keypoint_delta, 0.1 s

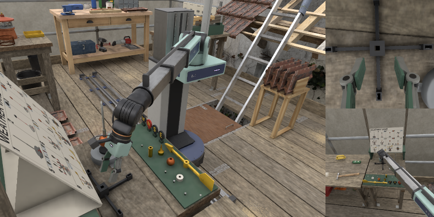R -154 585 549, -29 92 -26, -66 0 75, 48. Base. Camera 1424, 3 51 86, 100 -5 0

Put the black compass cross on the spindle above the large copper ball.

R497512491499499501500499502
